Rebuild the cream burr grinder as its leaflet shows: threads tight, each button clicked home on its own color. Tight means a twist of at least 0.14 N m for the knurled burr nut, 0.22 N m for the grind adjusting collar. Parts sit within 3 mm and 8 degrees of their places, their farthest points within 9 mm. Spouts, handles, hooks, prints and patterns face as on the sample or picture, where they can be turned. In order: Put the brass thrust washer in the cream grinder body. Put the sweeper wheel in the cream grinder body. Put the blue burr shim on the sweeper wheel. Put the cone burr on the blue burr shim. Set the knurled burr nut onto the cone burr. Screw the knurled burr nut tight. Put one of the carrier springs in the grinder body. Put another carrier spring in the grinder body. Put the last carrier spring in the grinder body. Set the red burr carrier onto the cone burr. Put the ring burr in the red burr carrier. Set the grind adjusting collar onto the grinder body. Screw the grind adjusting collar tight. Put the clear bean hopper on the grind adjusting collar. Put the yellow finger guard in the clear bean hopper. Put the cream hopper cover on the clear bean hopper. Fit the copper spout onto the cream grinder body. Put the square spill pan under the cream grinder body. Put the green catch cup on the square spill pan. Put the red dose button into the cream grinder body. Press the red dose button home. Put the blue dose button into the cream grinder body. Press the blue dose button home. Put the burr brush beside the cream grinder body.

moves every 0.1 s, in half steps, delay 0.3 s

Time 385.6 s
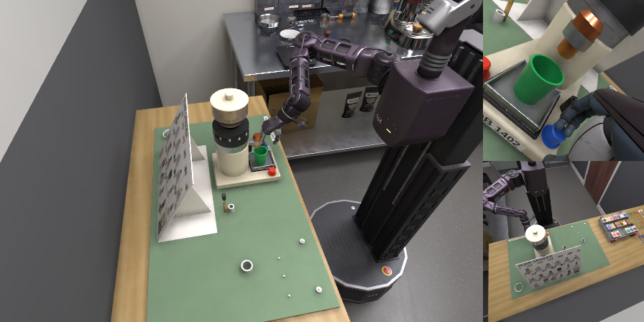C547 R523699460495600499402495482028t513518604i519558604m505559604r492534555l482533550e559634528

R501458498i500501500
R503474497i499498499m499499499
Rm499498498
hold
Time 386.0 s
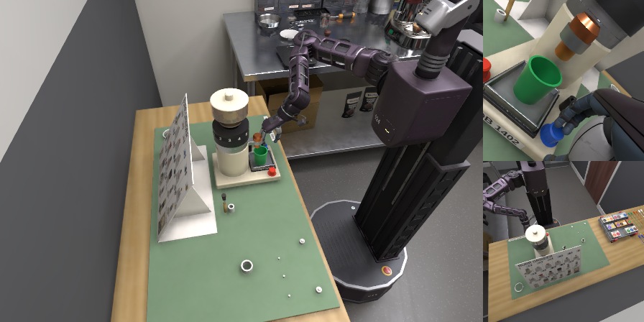C547 R524694460499600500402499482033t513518604i521563607m506563607r492534555l482533550e560631529

hold
hold
R502474496t500503500i500497500m500498500
R500448496t500504500m500499500l500500499e504464502
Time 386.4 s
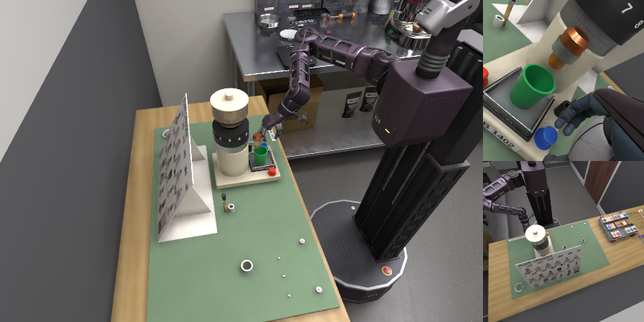C547 R524693460499600500402499482030t513518604i520561606m505561605r492534555l482533550e560631529

R499420491t500502500m500498500l500501500
R501406483t500504500i500497500m500498500
R503400468t500499500i500499500m500501500l500500501e494428478
R503404453t499500500i500501500m500500501e489406460
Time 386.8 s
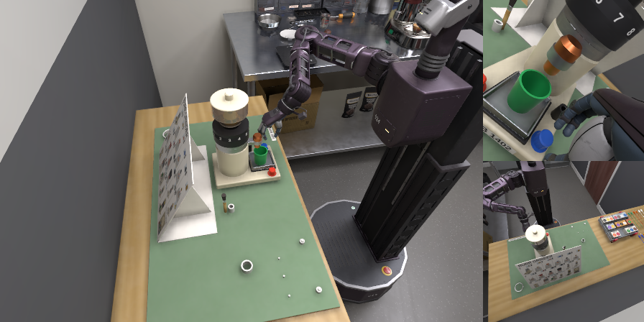C547 R524686460499600500402499482026t513520604i520558606m505559605r492534555l482533550e560625529

R501424437t500499500i500501500e482402440
R499444421m500499500e474424428
R497474410l500500499e461460414
R496494398
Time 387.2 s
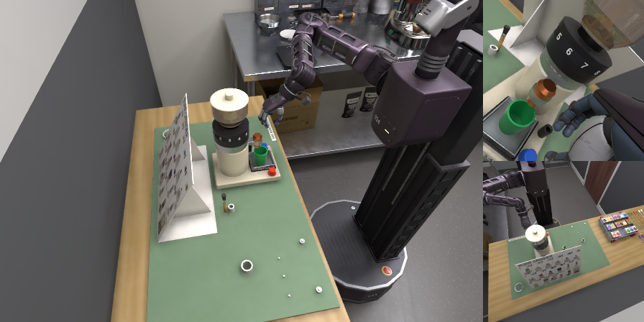C547 R524667453499600500402499482025t513521604i520558606m505559605r492534555l482533551e558608522

R491510389
R482518388
R470522392
R457522397e473516399
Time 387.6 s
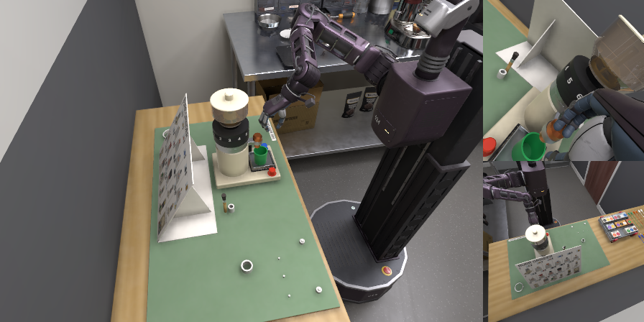C547 R523662435500600500402500482025t513521604i520558606m505558605r492534555l482533550e549603502

R440522407e481522407
R427522417e485530413
R415522429e487540423
R409522437e491542424
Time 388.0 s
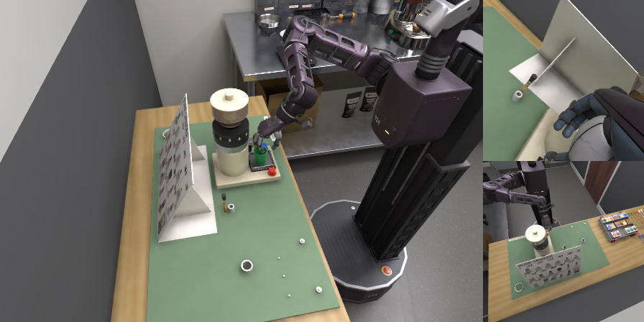C547 R516667414500600501402500482025t513521604i520558606m505558605r492534555l482533550e543606481

R407526443e495550424
R410530446e501556420
R423536456499500502500e506556424
R441540466e509560434
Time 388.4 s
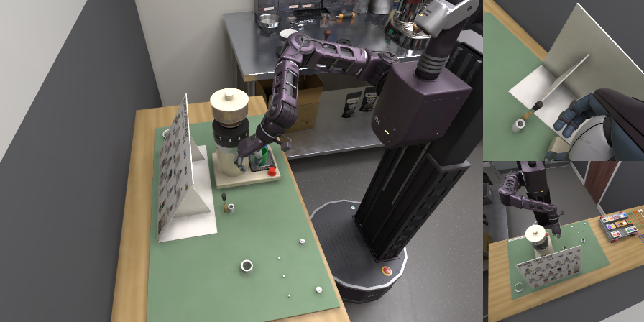C547 R499671399501600500402501482025t513521604i520558606m505558605r492534555l482533550e541614465

R464538482e506554461
R483536493e504548486
R496524500e498536499
R499512502
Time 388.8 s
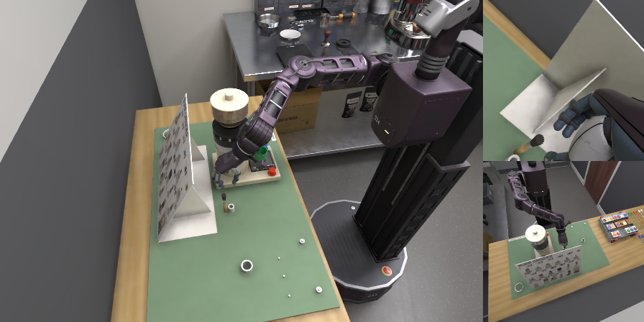C547 R484678390501600500402501482025t513521604i520558606m505558605r492534555l482533550e543626452

R499504502
hold
hold
hold
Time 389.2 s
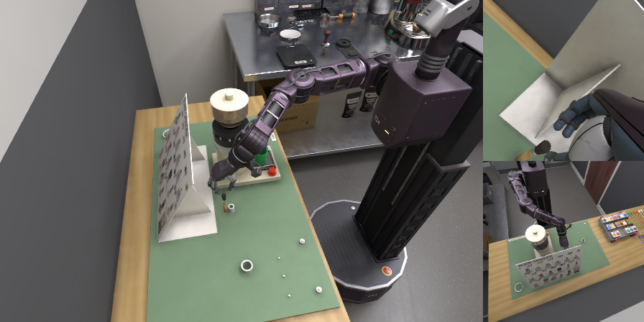C547 R483683390500600500402500482025t513521604i520558606m505558605r492534555l482533550e543630452

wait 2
R504498502
hold
R502500501
hold
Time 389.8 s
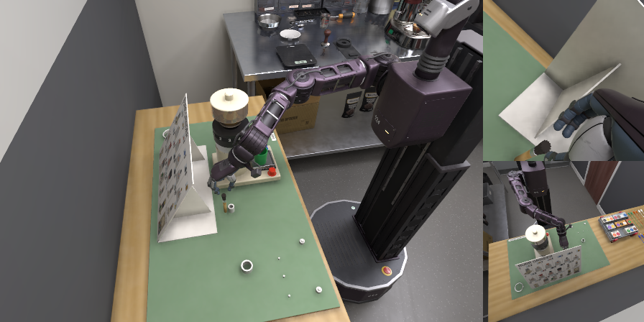C547 R483683390500600500402500482025t513521604i520558606m505558605r492534555l482533550e543630452

hold
hold
R503518497
R502538496e503536493
R502552496e505548493
